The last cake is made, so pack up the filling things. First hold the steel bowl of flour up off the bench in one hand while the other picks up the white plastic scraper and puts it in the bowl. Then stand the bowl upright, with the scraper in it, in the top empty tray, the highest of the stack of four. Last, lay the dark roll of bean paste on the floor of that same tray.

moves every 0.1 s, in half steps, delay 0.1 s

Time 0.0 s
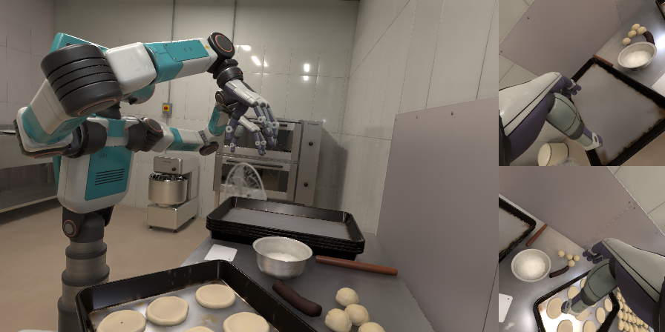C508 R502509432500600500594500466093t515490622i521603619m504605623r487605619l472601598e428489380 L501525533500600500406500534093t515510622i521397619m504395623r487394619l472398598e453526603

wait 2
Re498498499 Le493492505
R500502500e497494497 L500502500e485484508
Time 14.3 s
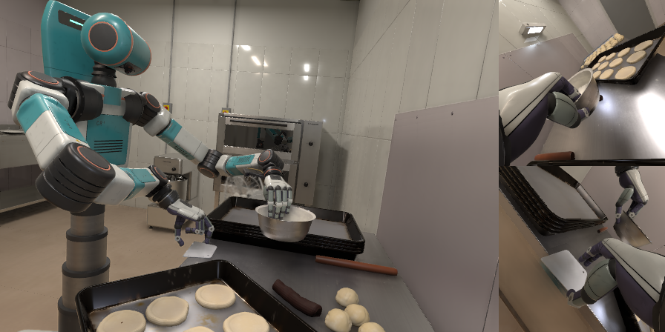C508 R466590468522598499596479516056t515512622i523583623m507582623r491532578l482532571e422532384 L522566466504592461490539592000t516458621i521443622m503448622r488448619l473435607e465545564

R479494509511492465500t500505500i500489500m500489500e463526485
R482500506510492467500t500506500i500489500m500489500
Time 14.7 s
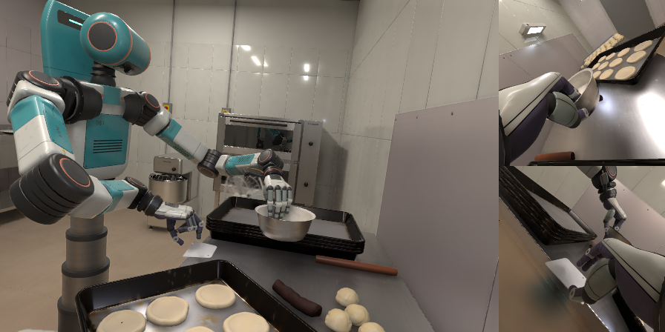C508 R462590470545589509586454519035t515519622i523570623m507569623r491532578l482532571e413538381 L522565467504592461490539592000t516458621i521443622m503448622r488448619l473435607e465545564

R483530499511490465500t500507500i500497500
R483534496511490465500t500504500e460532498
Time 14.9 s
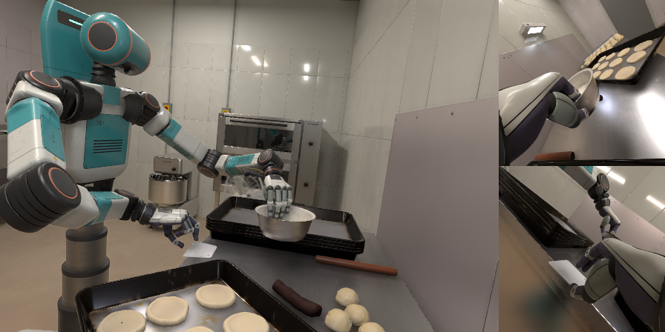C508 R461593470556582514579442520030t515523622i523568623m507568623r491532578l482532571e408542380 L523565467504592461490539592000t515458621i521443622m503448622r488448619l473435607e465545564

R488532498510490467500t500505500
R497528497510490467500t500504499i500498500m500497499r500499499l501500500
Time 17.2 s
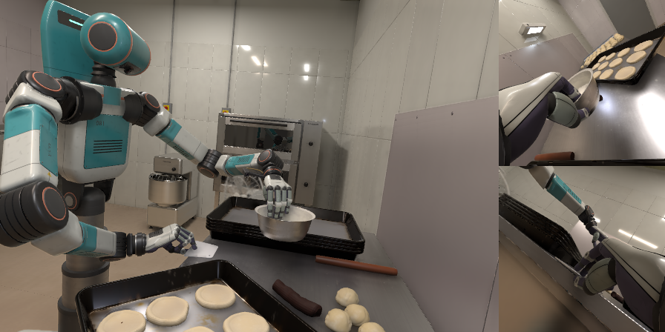C508 R464598471577557528554418520006t515538622i524560622m506557623r491531578l482532570e404549383 L522565466504592461490539592000t515458621i521443622m503449621r488448619l473435607e465545564

Rt502519492i499495499m500489496
Rm499488495r500499496l502499496
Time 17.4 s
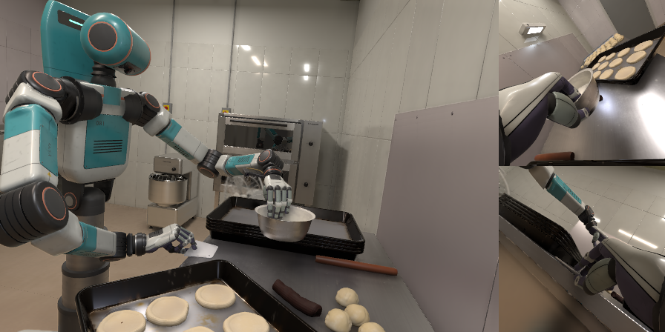C508 R464598471577557528554418520002t515541621i523560622m506557623r491531576l482532568e404549383 L522565466504592461490539592000t515458621i521443622m503449621r488448619l473435607e465545564

Rt501516493i499495498m499487494r500499496l502500496
Ri499496499r500499496l502500496
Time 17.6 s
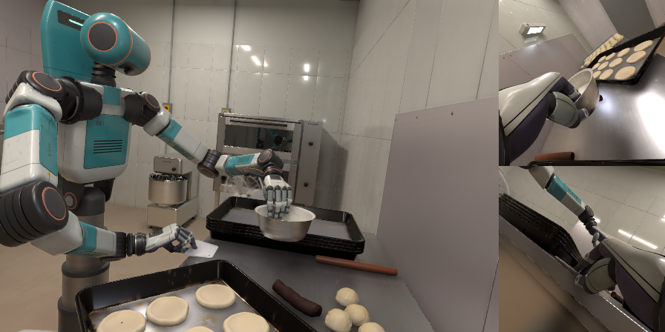C508 R464598471577557528553418520001t515542621i523558622m506557623r491530575l483531566e404549383 L522565466504592461490539592000t515458621i521443622m503449621r488448619l473435607e465545564

Rr500499496l501499496
Ri500497499r500499496l501499496
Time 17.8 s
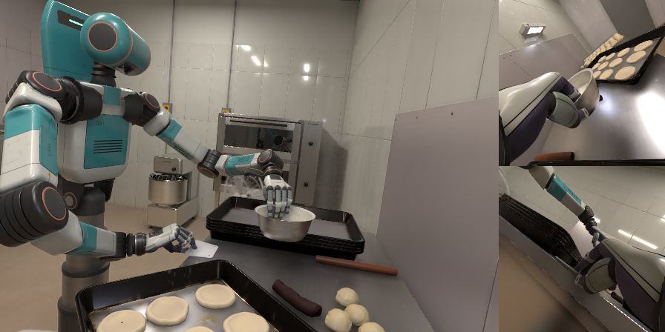C508 R464598471577557528553418520001t515542621i523558622m507557623r492530572l484531563e404549383 L522565466504592461490539592000t515458621i521443622m503449621r488448619l473435607e465545564

hold
Rr500499496l500500498
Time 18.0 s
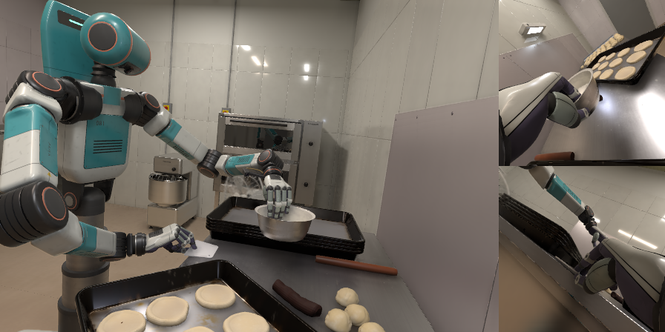C508 R464598471577557528553418520001t515542622i523558622m507557623r492529570l484530560e404549383 L522566466504592461490539592000t515458621i521443622m503449622r488448619l473435607e465545564

R500496500
R498494499r500500496l500501498 L499496502
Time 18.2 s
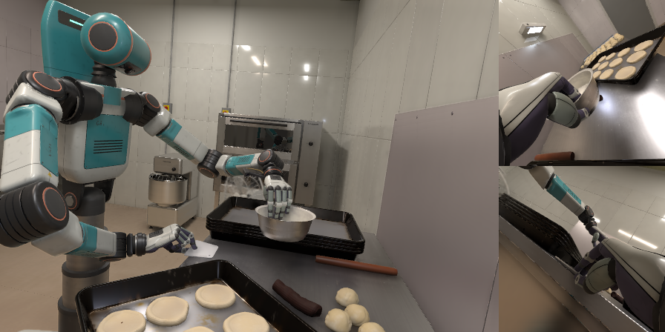C508 R464598471577557528553418520001t515542622i523558622m507557623r492528569l484530559e403549383 L522566466504592461490539592000t515458621i521443622m503449621r488448619l473435607e465545564

R500492500 L500496500
R503480500t501515493r500500496 L502496501
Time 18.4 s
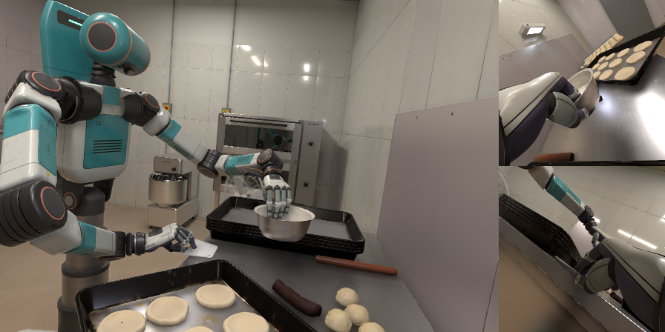C508 R463597470577557528553418520000t515542621i523558622m507557623r492528567l483531558e403549382 L522566466504592461490539592000t515458621i521443622m503449621r488448619l473435607e465545564

R504462501e508480488
R506444500e510470482
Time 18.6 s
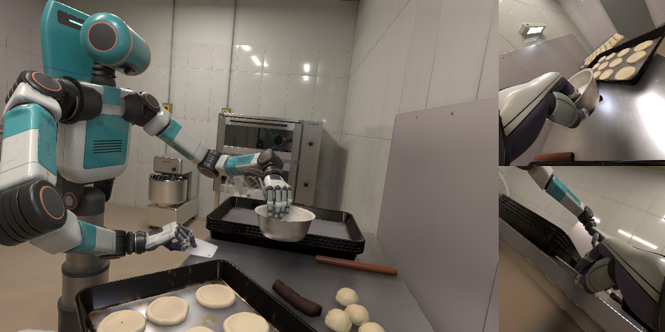C508 R464595471577557528554418520000t516543621i523558622m507556623r492528566l483531557e404547381 L522565466504592461490539592000t515458621i521443622m503449621r488448619l473435607e465545564

R507434498500498503500e508464475
R507428498500494506500t500512495i499495499r500501497e506456468
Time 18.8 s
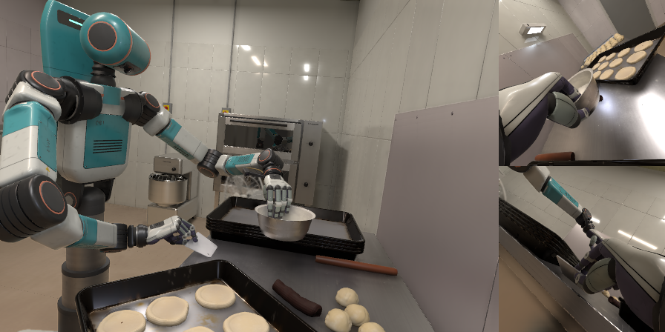C508 R465588471577557528554418520000t516544620i523559622m507555623r492528565l483531557e405543378 L522565467504592461490539592000t515458621i521443622m503449621r488448619l473435607e465545564

R507426498499490510500e506444465
R508426496498486512500i499493498e507434464
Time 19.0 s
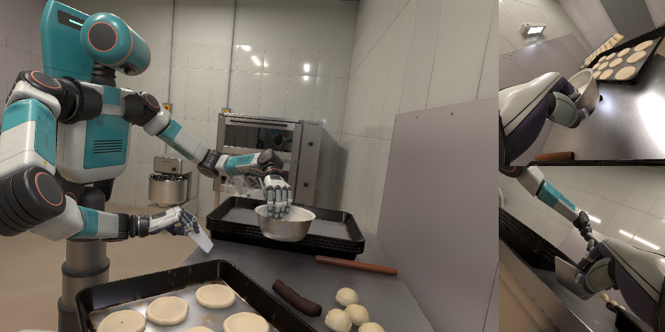C508 R465581470574560530556420521000t516545620i523560622m507555623r492529565l483531557e406537375 L522565466504592461490539592000t515458621i521443622m503449621r488448619l473435607e465545564

R508426496500484513500e507428464
R511426496498482514500e507422467
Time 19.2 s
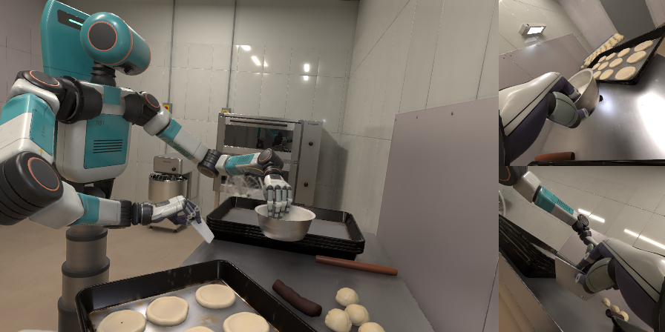C508 R466573470570563534558423525000t516544620i523559622m507555623r492529564l483531556e406530371 L522565466504592461490539592000t515458621i521443622m503449621r488448619l473435607e465545564

R518426494498482514500e507416470 L500498500
R532426487498482514500e507410477
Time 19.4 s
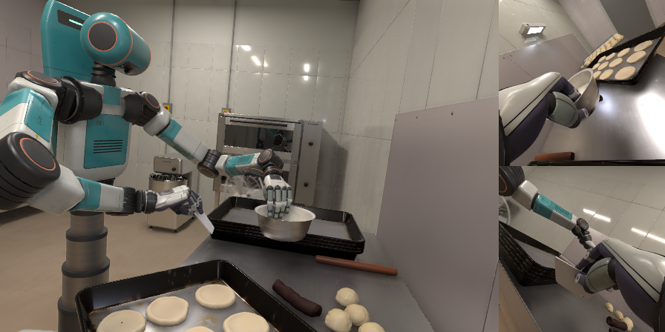C508 R468565470564567538561426530000t516544620i523559622m507555623r492529564l483531556e407520368 L522565466504592461490539592000t515458621i521443622m503449621r488448619l473435607e465545564

R551426480498482514500t499510495e504402477
R564426473498484514500e503402484
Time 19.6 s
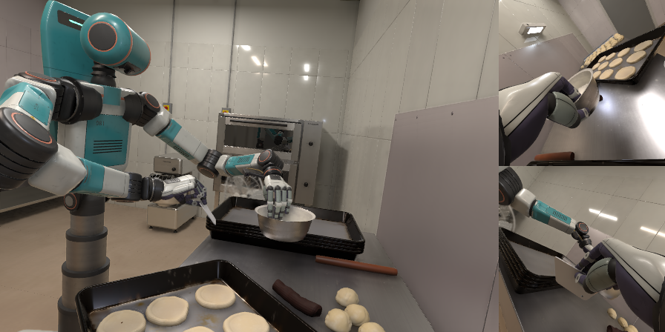C508 R472557468557571541562430534000t516544620i523559622m507555623r492529564l483531556e408510365 L522566466504592461490539592000t515458621i521443622m503449621r488448619l473435607e465545564

R575426470498484514500e505410494
R581428466498482514500e507418501
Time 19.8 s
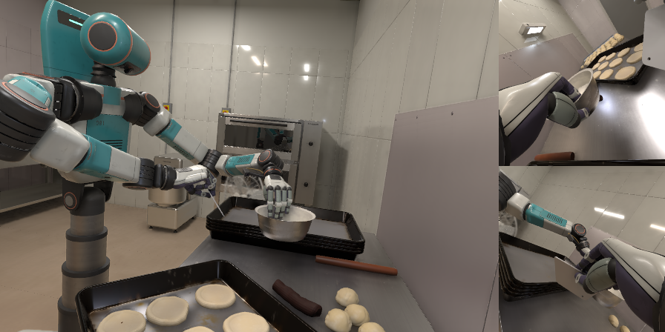C508 R479550465551574544564433538000t516544620i523559622m507555623r492529564l483531556e408500364 L522565466504592461490539592000t515458621i521443622m503449621r488448619l473435607e465545564

R581432466498482514500 Li499513495m502508496r500505498
R580442468498484514500
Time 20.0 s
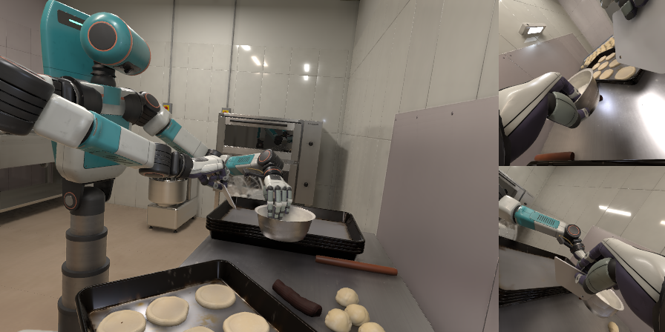C508 R488542462543577547565437543000t516544620i523559622m507555623r492529564l483531556e409492365 L522566466504592461490539592000t515458621i521443622m503448622r488448619l473435607e465545564

R577462468498484514500
R574478468498482514500t499510496 Lm499505498
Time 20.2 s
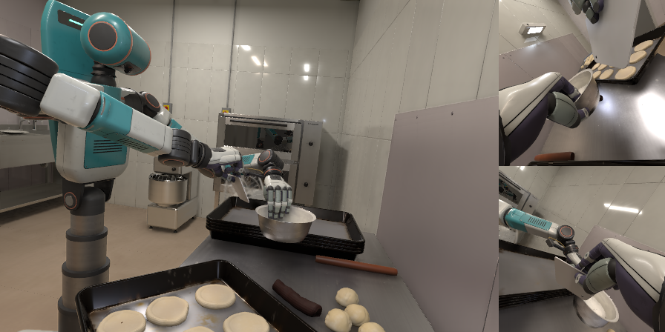C508 R497537458536579549565441548000t516544620i523559622m507555623r492529564l483531556e412489367 L523566466504592461490539592000t515458621i521442622m506448622r488448619l473435607e465545564

R574490468498484514500
R574498468497484513500
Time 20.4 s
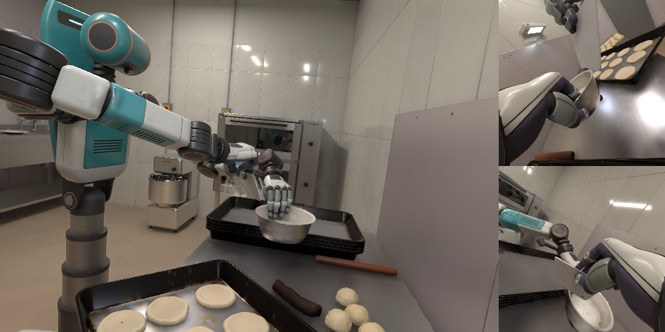C508 R504535455528581551565445552000t516544620i523559622m507555623r492529564l483531556e416489369 L522565467504592461490539592000t515458621i521442622m505448622r487448619l473435607e465545564

R574500468497484513500 L500496500m500508496
R570500470498484514500
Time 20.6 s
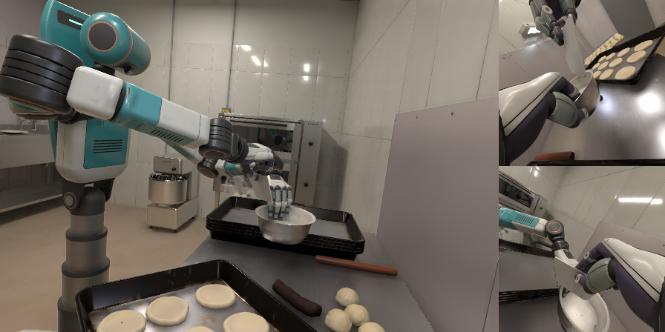C508 R512535452520583551564449557000t516544620i523559622m507555623r492529564l483531556e422490373 L523566466504592461490539592000t515458621i521442622m504448622r487448619l473435607e465545564

R563498472498486512500 L499496502
R546500479498490509500 Lm501509495
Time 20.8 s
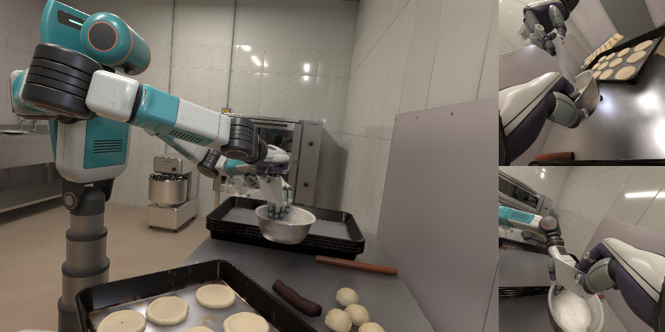C508 R520535448513584552563453561000t516544620i523559622m507555623r492529564l483531556e428492379 L522565466504592461490539592000t515458621i521442622m503448622r487448619l473435607e465545564

R527498489499494504500
R511496496t499509497m498489494
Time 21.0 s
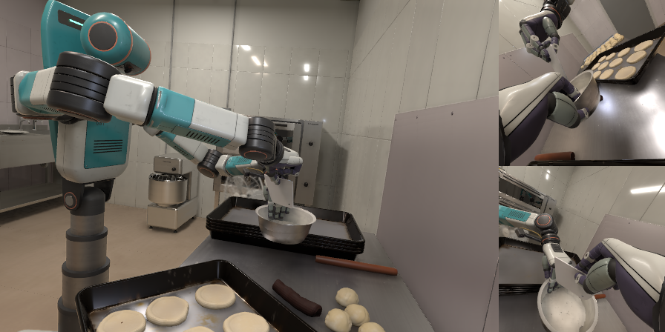C508 R524535446508585552563455564000t515544620i523559622m507555623r492529564l483531556e431492382 L523566466504592461490539592000t515458621i521442622m503448622r487448619l473435607e465545564

R504498498
Lm502510495
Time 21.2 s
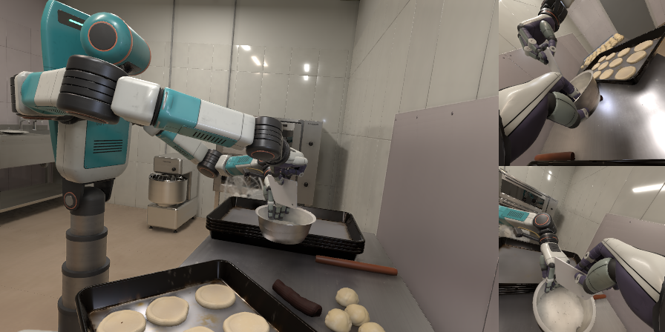C508 R525535446508585552562455564000t515543621i523559622m505554622r492529564l483531556e432493382 L522565466504592461490539592000t515458621i521442622m503448622r487448619l473435607e465545564

hold
hold
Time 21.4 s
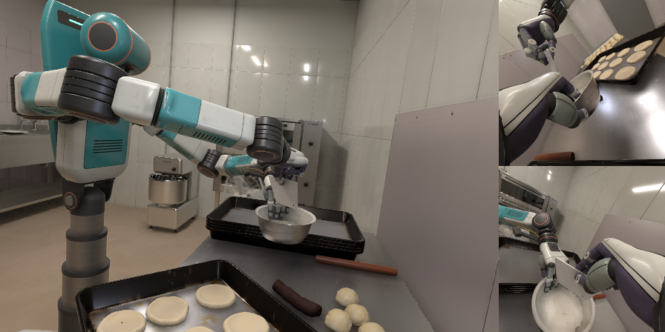C508 R525535446508585552562455564000t515543621i523559622m504554622r492529564l483531556e432493383 L522565466504592461490539592000t515458621i521442622m503449622r487448619l473435607e465545564

hold
R497500500
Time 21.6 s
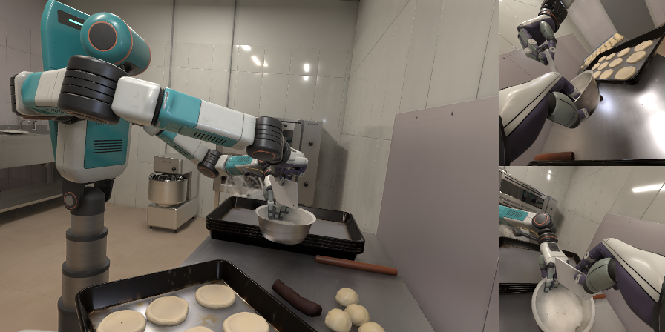C508 R525535446508585552562455564000t515543621i523559622m504554622r492529564l483531556e432493382 L522565466504592461490539592000t515458621i521442622m503449622r487448619l473435607e465545564

R498504499501498498500t499511496m501490495
R498514499502494494500
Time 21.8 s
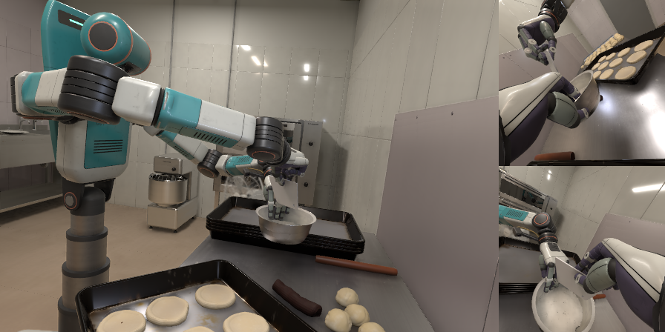C508 R525535446508585552562455564000t515543621i523559622m504554622r492529564l483531556e432493382 L522566466504592461490539592000t515458621i521442622m503449622r487448619l473435607e465545564

R502524501503492490500
R506530502502492488500 L502498501
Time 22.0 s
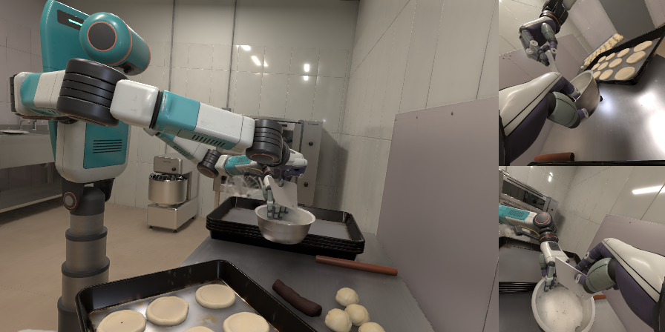C508 R525537446509584553559452565000t515543621i523559622m506554622r492529564l483531556e432497383 L522565466504592461490539592000t515458621i521442622m503449622r487448619l473435607e465545564

R506532502502490488500
R503534503503492490500
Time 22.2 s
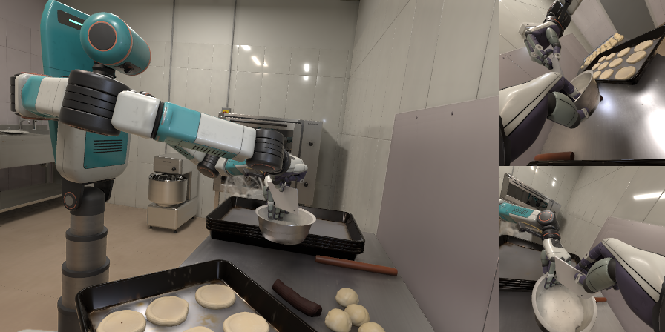C508 R526541446511583554555450567000t515543621i523559622m506554622r492529564l483531556e433501384 L522565466504592461490539592000t515458621i521442622m503449622r487448619l473435607e465545564

R503536503504494493500
R505534504
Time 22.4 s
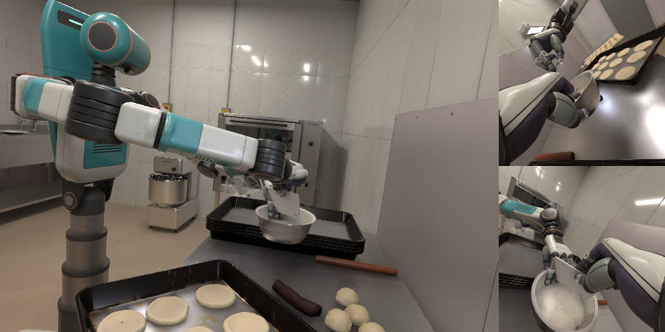C508 R527545446512582556551447567000t515543621i523559622m506554622r492529564l483531556e434505386 L522565467504592461490539592000t515458621i521442622m503449622r487448619l473435607e465545564

R505528504
R503522503
